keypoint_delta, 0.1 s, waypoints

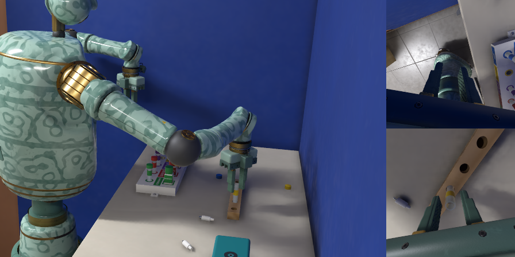R 167 657 1450, 0 100 0, 80 0 60, 34. L -218 555 1944, -1 100 0, 77 1 -64, 28. Base. Camera 731, 2 31 95, 100 -5 0

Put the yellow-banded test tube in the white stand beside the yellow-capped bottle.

R500499499526500522473500481 L500500500 B500501500
